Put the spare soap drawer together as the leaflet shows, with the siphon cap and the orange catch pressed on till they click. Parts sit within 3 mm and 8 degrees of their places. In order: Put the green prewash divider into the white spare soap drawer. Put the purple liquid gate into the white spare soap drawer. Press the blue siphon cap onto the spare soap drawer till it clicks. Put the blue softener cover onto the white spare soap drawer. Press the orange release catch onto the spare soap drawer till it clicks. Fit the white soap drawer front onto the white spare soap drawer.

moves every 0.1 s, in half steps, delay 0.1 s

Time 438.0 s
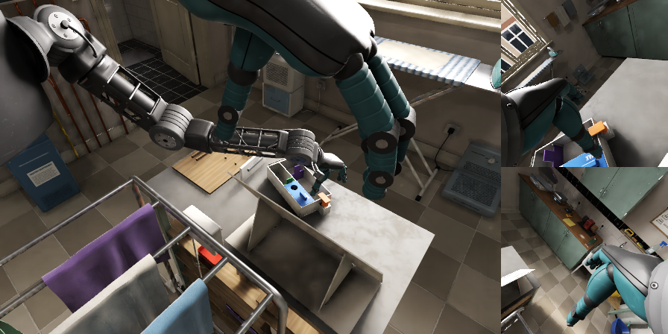C542 R507532297500600501593500464096t515488623i521606624m504606625r487607622e410523269 L554667413506600502412506452096t515512623i523395625m506398626r490460566e440617423

L498500502500502500500t500489501i501512501m501511500
L493500505500504500500t500488501m500511500
L486500514500508500500t500486501i500512500m500511500
L475500523500514500500t500488500i500510500m500511500
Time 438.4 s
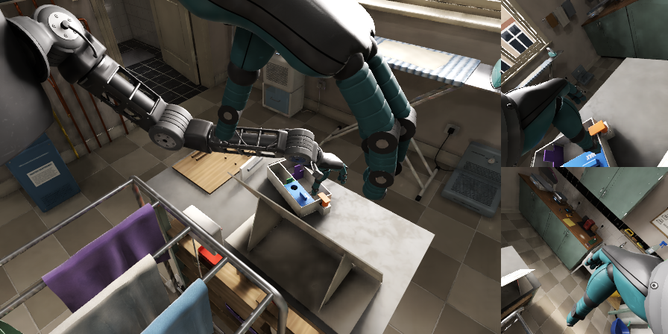C542 R507532297500600501593500464096t515488623i521606624m504606625r487607622e410523269 L553667414506600502411506454080t515501624i524406626m506405626r490460566e438619425

L463500533500520500500t500488500i500511500m500511500
L452500540500526500500t500488500i500511500m500512500
L447500545500530500500t500489500i500511500m500512500
L445500547500532500500t500490500i500512500m500512500
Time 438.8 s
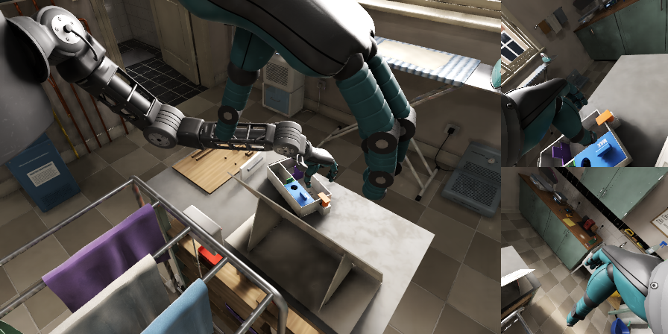C542 R507532297500600501593500464096t515488623i521606624m504606625r487607622e410523269 L544667421506600501405506469053t515487625i524420626m506418626r490460566e428624436

L445500547500532500500t500491500i500511500m500512500
L445500547500532500500t500492500i500506500m500506500
L445500547500532500500t500497500i500504500m500504500
L445500547500530500500e449484580
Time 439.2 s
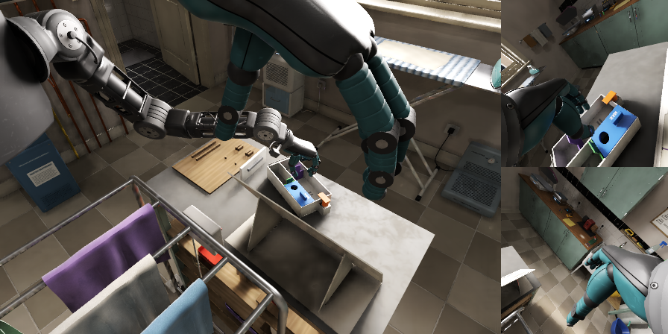C542 R507532297500600501593500464096t515488623i521606624m504606625r487607622e410523269 L533667431507600500401507491030t515476625i524431626m506431626r490460566e415625452

L445500547500530502500t501496499i500504499m500504499e451476578
L445500547500532502500t500498500i500500499m500501500
L445500547498532500500i500499500
L445500547498530500500m500499500
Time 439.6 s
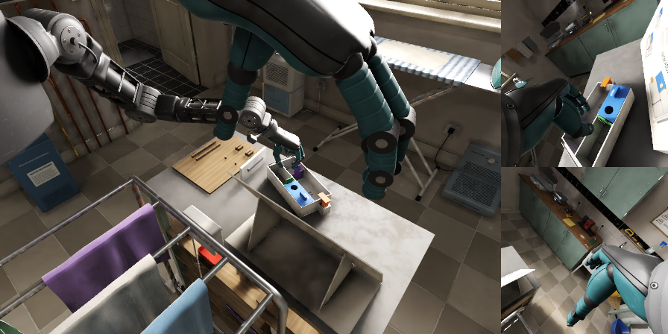C542 R507532297500600501593500464096t515488623i521606624m504606625r487607622e410523268 L521667440506600499401506514025t515474624i524434625m506434625r490460566e405619467

L445500547500530500500
L445500547500532500500
L445500547500532500500
L445498547500530500500
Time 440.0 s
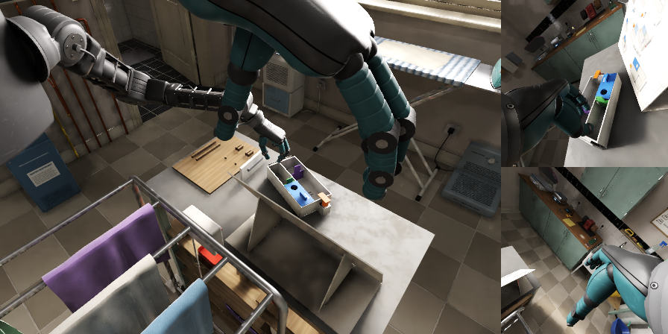C542 R507532297500600501593500464096t515488623i521606624m504606625r487607622e410523268 L510667450507600498407507535026t515474625i524432625m506433625r490460566e395611479

L448500543498530500500
L450504542498530502500
L459510537500524502500
L468514528500518500500
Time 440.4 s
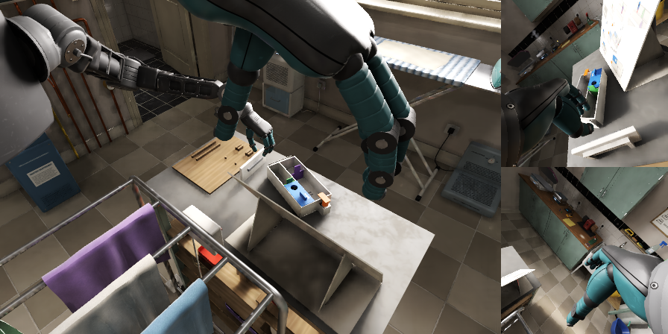C542 R507532297500600501593500464096t515488623i521606624m504606625r487607622e410523268 L499667459506600496416507554026t515474625i524432625m506433625r490460566e389605485

L479516517500512500500
L489514509
L497508504500502500500
hold
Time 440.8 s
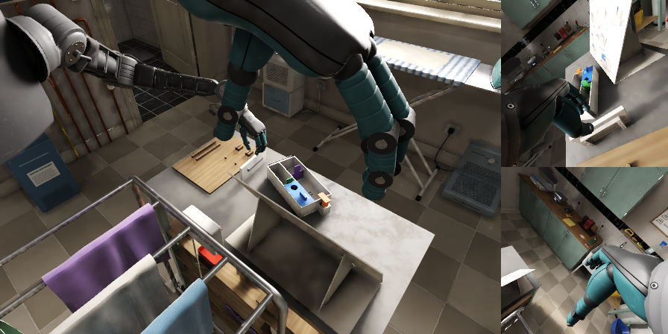C542 R507532297500600501593500464096t515488623i521606624m504606625r487607622e410523268 L495670463506600496420507560026t515474625i524432625m506433625r490460566e387605485

hold
L500500500
hold
L500504500
L498510500500500502500
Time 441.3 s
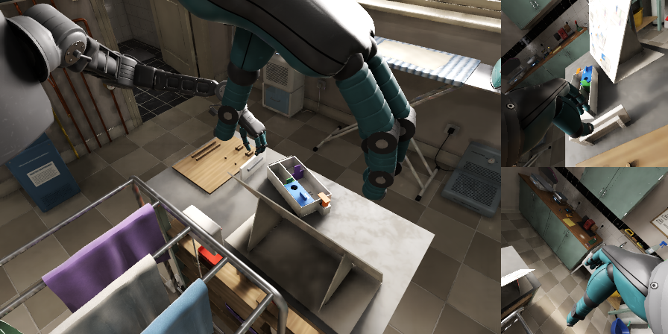C542 R507532297500600501593500463096t515488623i521606624m504606625r487607622e410523269 L495671463506600496421508560026t515474625i524432625m506433625r490460566e387605485

L498518500
L496526499500502502500
L498530500
L498530500
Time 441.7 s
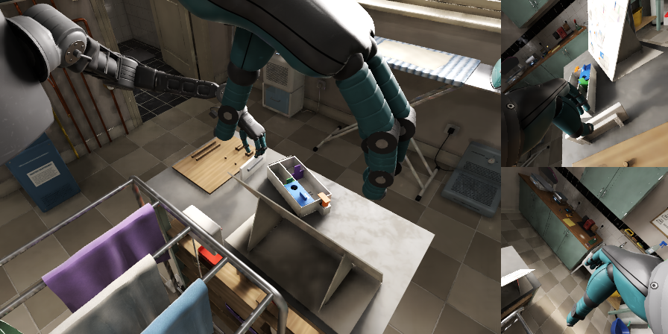C542 R507532297500600501593500464096t515488623i521606624m504606625r487607622e410523269 L494675462505600495421507561026t515474625i524432625m506433625r490460566e388606483

L500524500
L500516500
L500510502498500500500
hold
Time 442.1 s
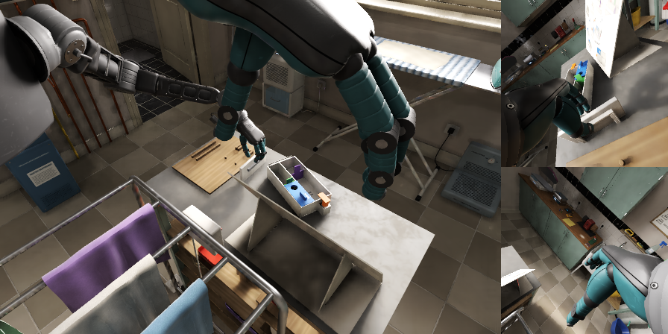C542 R507532297500600501593500464096t515488623i521606624m504606625r487607622e410523269 L494679462505600495421507561026t515474625i524432625m506433625r490460566e389608482

hold
hold
Lt500494500i500505500m500505500
hold
Lt500494500i500506500m500505500
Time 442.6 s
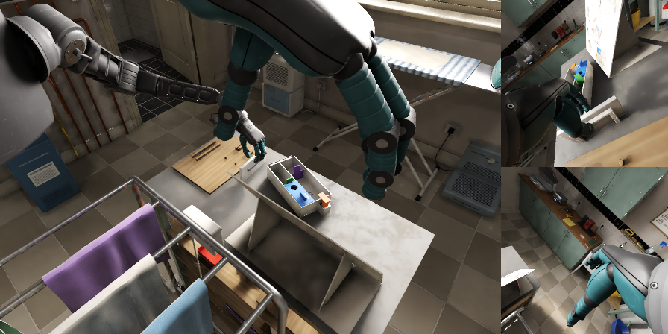C542 R507532297500600501593500464096t515488623i521606624m504606625r487607622e410523269 L494680463505600494421507561021t515471625i524435626m506435625r490460566e389608482

Lt500495500i500506500m500505500
Lt500495500i500506500m500505500
Lt500495500i500506500m500505500
Lt500495500i500506500m500505500
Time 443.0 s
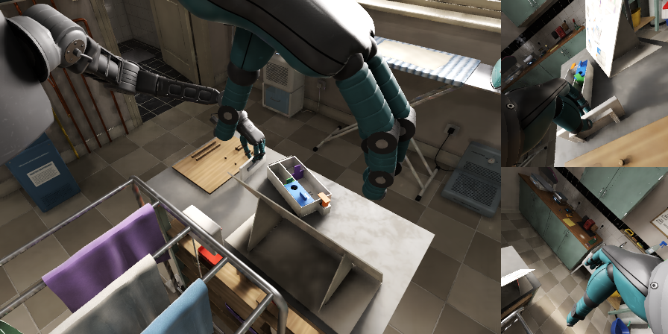C542 R507532297500600501593500464096t515488623i521606624m504606625r487607622e410523269 L494680463505600494421507561008t515465625i524442626m506441626r490460566e389608482

Lt500498499i500502499m500501499
L500500500t501487495i498507497m500505497r500500499
Lt503475489i497511495m499510494r500500497
Lt504468485i496515493m499514492
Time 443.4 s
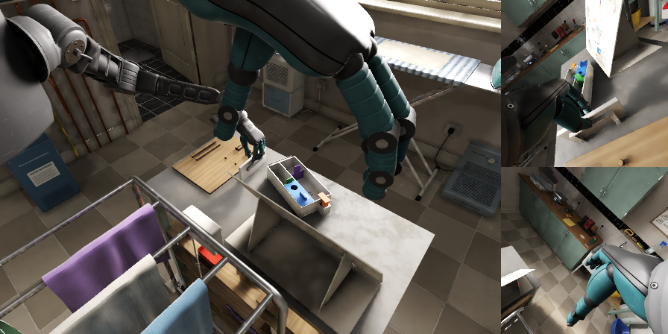C542 R507532297500600501593500464096t515488623i521606624m504606625r487607622e410523269 L494680463505600495421507561005t515464624i524444626m507443625r490460565e389608482

L502492500t504470486r500500497
L500484500i497516493r500500497
L500468500m498514493
L500452498r500499497
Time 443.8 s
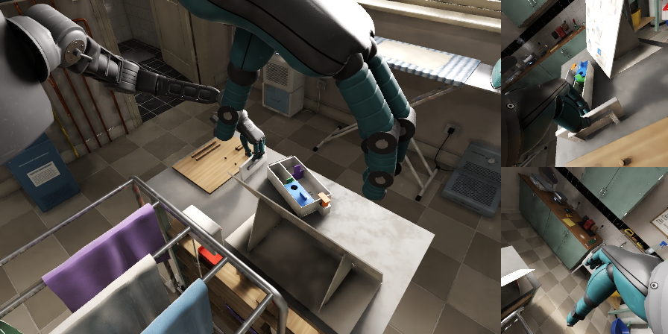C542 R507532297500600501593500464096t515488623i521606624m504606625r487607622e410523269 L494678462505600495421507561004t515463624i523444625m508443624r490460561e388607483

L502436498500498500500
L502426500500496500500r500499497
L506430501500484500500
L510442499500470500500
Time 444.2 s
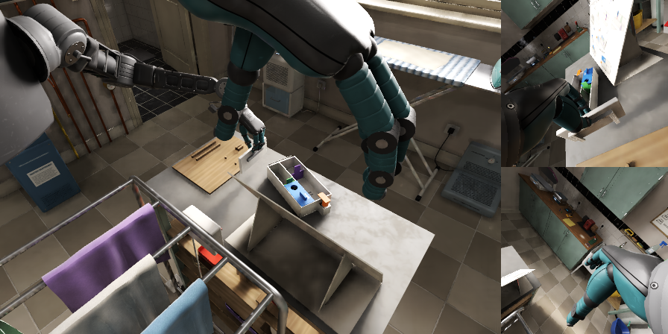C542 R507532297500600501593500464096t515488623i521606624m504606625r487607622e410523268 L495664463505600495420507559004t515463624i523444625m508443625r490458558e386602486

L514464498502450502500r500499498
L520480499502434502500e487528478
L526490500500422498500e492556455
L526496500500416498500e501574434
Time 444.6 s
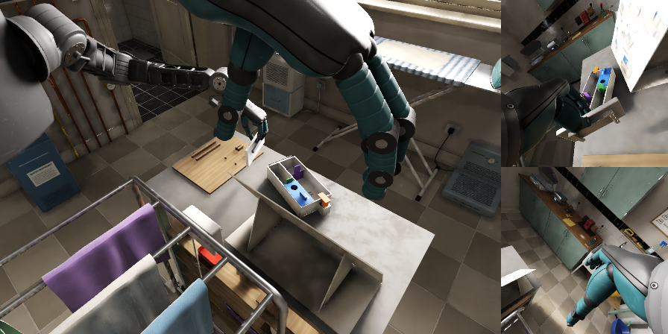C542 R507533297500600501593500464096t515488623i521606624m504606625r487607622e410523269 L498657463506600498403506524004t515463624i523444625m508443625r490457556e383608482

L526500500500414500500
L530500500502414500500
L530500500502412498500
L530500500502412498500
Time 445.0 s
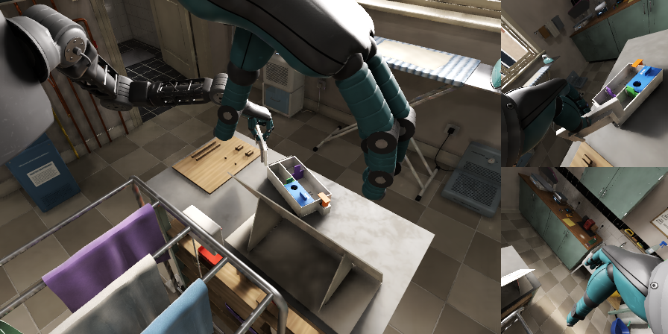C542 R507532297500600501593500463096t515488623i521606624m504606625r487607622e410523269 L504657463506600501407506464004t515463624i523444625m508443625r490457556e390622466

L528500500502414500500
L528500500502414502500
L528500500502412502500
L530502500502412500500
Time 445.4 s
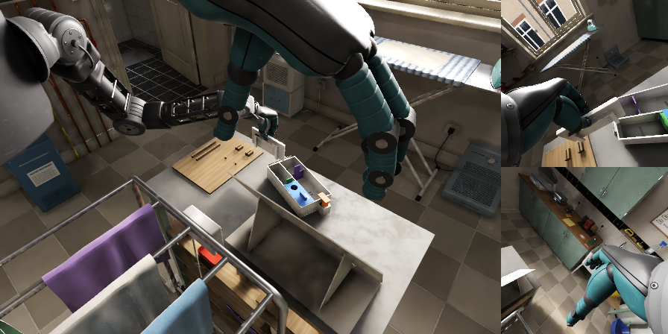C542 R507532297500600500593500464096t515488623i521606624m504606625r487607622e410523269 L510657464505600505445507416004t515463624i523444625m508443625r490457556e407629448

L530502500500414500500e604486432
L528502500500414502500e605472440
L528504502500418502500
L526508500500424500500
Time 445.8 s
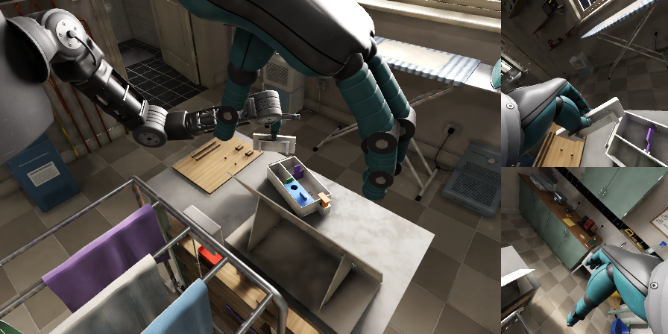C542 R507533297500600500593500463096t515488623i521606624m504606625r487607622e410523269 L515657464501600506504506400004t515463624i523444625m508443625r490457556e428624435

L520516499500438500500
L514522500500454502500
L506524501500474502500i498515494
L502520500502488500500
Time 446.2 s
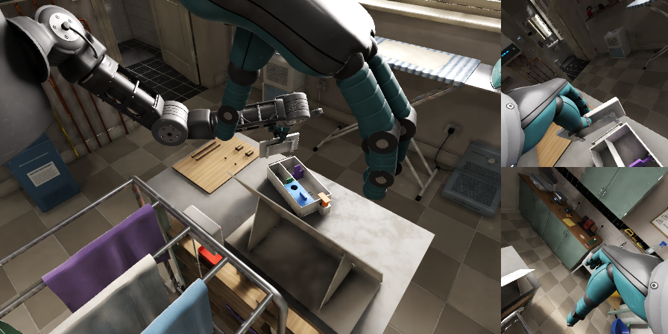C542 R507532297500600500593500463096t515488623i521606624m504606625r487607622e410523269 L519661464498600506544506410004t515463624i523444625m508443625r490457556e441616429

L500512500
hold
hold
hold
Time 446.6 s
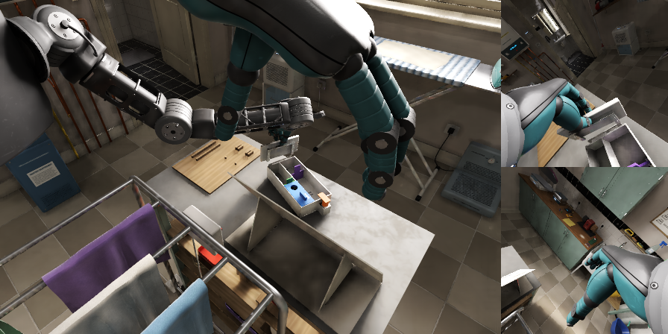C542 R507532297500600501593500464096t515488623i521606624m504606625r487607622e410523269 L520663464498600507546507412004t515463624i525444625m508443625r490457556e441616429

L498504502496494497500
L498508502495490495500
L498512502495490495500
L498512500497494495500t505470486i496513494
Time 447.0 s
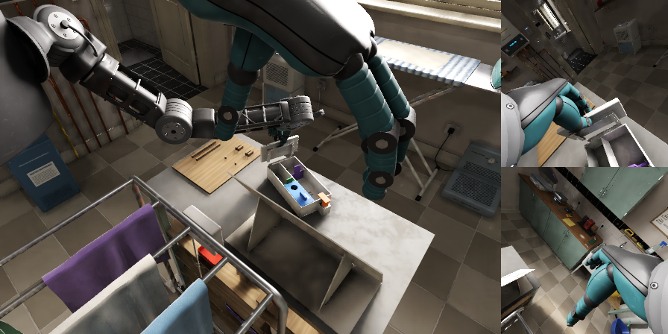C542 R507532297500600501593500464096t515488623i521606624m504606625r487607622e410523269 L519664464499600504550504413004t515463624i525444625m508443625r490457556e442616428

L500508500
hold
hold
hold
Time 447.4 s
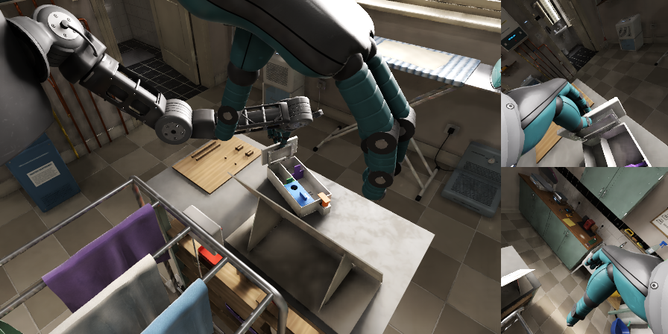C542 R507532297500600501593500464096t515488623i521606624m504606625r487607622e410523269 L519665464501600503552502414004t515462624i524444625m508443625r490457556e441616428

hold
L500502502500502500500
L500504502500504500500
L500508502
L500512500
L500512500
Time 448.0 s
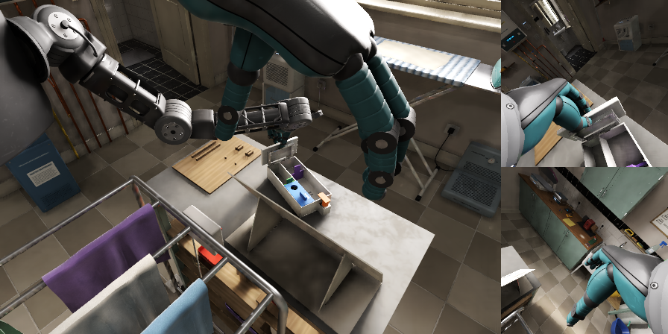C542 R507532297500600501593500464096t515488623i521606624m504606625r487607622e410523269 L519667464501600503550502413004t515462624i524444625m508443625r490457556e441616428

L500512500
L500512500
L500512500
L500512500
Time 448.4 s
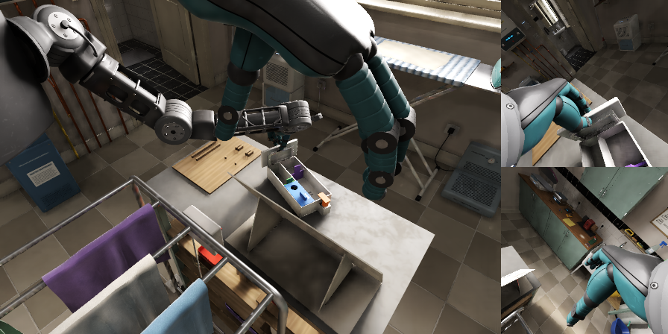C542 R507532297500600501593500463096t515488623i521606624m504606625r487607622e410523269 L519669464501600503550502413004t515462624i524444625m508443625r490457556e441616428

L500512500
L500510500
L500510500
L500512500
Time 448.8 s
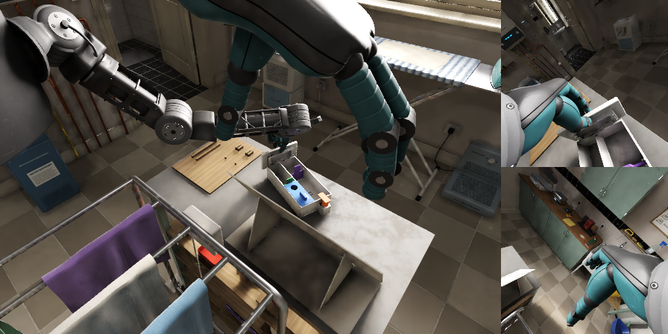C542 R507532297500600501593500464096t515488623i521606624m504606625r487607622e410523269 L519672464501600503550502413004t515462624i524444625m508443625r490457556e441616428

L500512500
L500512500
L500510500
L500510500
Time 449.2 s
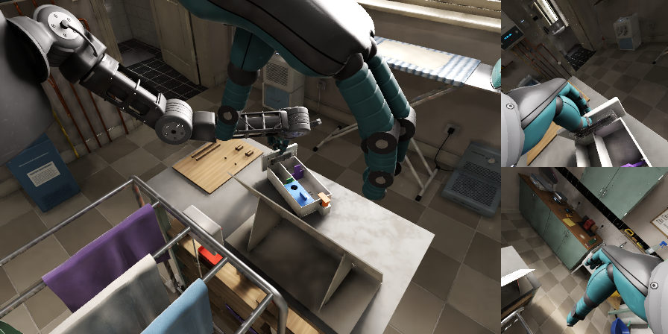C542 R507532297500600501593500464096t515488623i521606624m504606625r487607622e410523269 L519674464501600503550502413004t515462624i524444625m508443625r490457556e442616428

L500512500t506471486i497514494m497515492
L500512502
L500512502
L500512500m502512494
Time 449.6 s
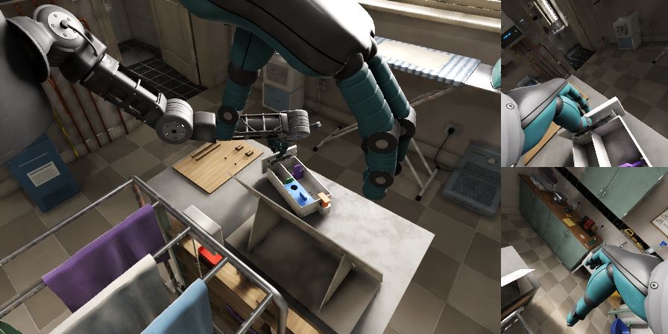C542 R507532297500600501593500463096t515488623i521606624m504606625r487607622e410523269 L519677464501600503550502413004t515463624i524444625m502444625r490457556e442615428

L500512500
L500512500
L500508502
hold
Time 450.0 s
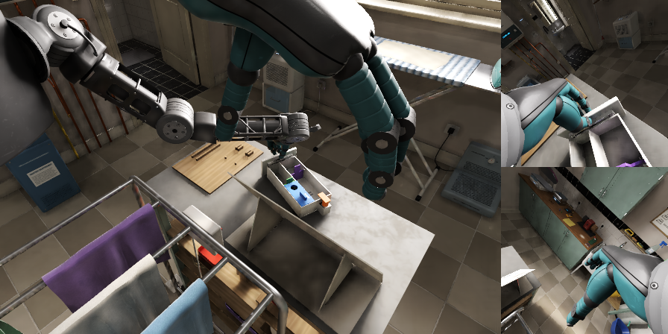C542 R507532297500600501593500464096t515488623i521606624m504606625r487607622e410523269 L519679464501600503550502413004t516463624i524444625m504443625r490457556e442615428

L500502500
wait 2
Lt503483494i498508497m501508497
L500500500t500498500i500501500m500501500
Lt500502500i500498500m500498500
Lt500503500i500496500m499496500
Lt500509499i500491499m499491499r500501502
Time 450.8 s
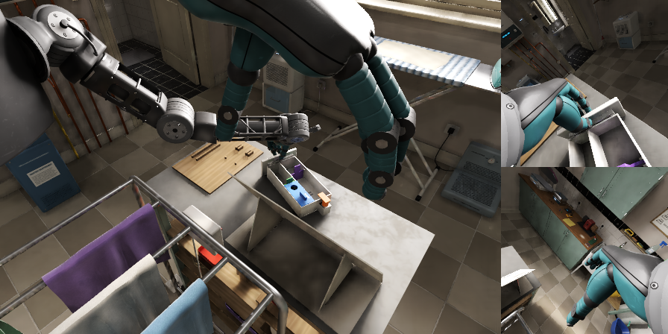C542 R507532297500600501593500464096t515488623i521606624m504606625r487607622e410523269 L519679464501600503550502413009t515465624i524441626m504441625r490457556e443615428

Lt500509500i500491500m501491500r500501505
Lt500506500i500494500m502495500r500502507
L500496500i499498500r500502506
L500486500m501501500r500501505
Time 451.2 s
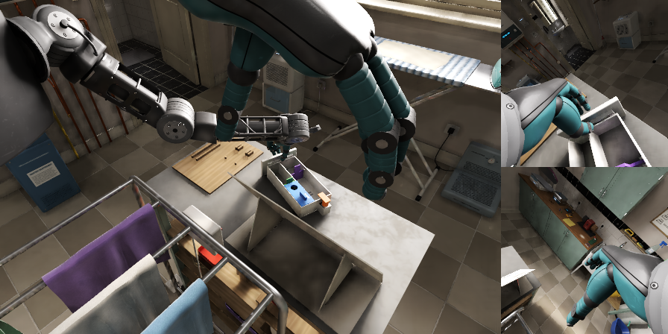C542 R507532297500600501593500463096t515488623i521606624m504606625r487607622e410523269 L519679464501600503550502413025t515473624i524433625m506433625r490460563e443615428

L500470500
L500446500
L500426500r500500501
L500416500
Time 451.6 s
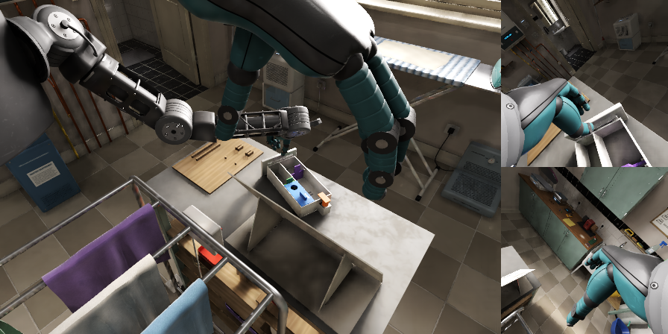C542 R507532297500600501593500464096t515488623i521606624m504606625r487607622e410523269 L519669464501600503550502413025t515473624i523433625m506434625r490460565e441616428

L500418500
L500436500
L500456500
L500478500
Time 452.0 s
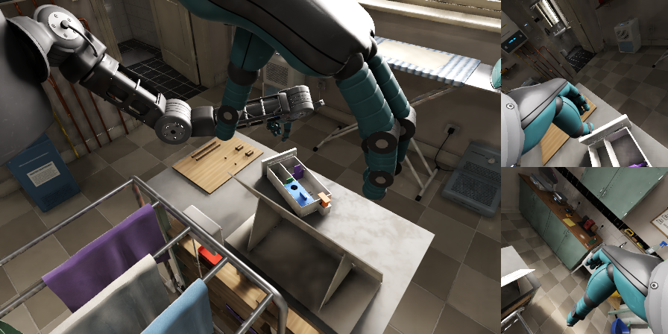C542 R507532297500600501593500464096t515488623i521606624m504606625r487607622e410523269 L519655464501600503550502414025t515473624i523433625m506434625r490460566e441616429

hold
hold
hold
hold
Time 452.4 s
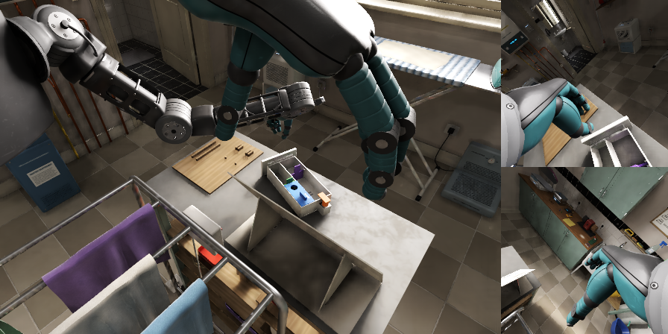C542 R507532297500600501593500464096t515488623i521606624m504606625r487607622e410523269 L519654464501600503550502413025t515473624i523433625m506434625r490460566e441616429

hold
hold
hold
hold
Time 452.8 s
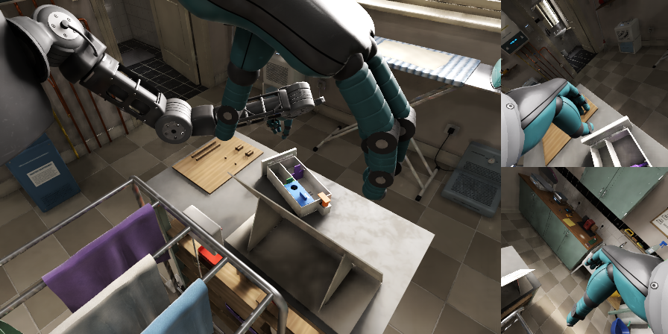C542 R507532297500600501593500464096t515488623i521606624m504606625r487607622e410523269 L519654465501600503550502414025t515473624i523433625m506434625r490460566e441616429

hold
hold
hold
hold
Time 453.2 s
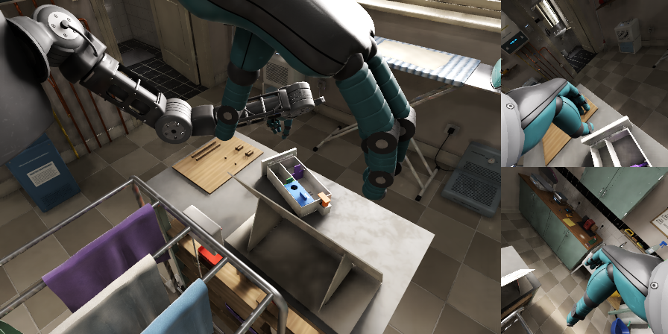C542 R507532297500600501593500464096t515488623i521606624m504606625r487607622e410523269 L519654465501600503550502414025t515473624i523433625m506434625r490460566e441616429

done
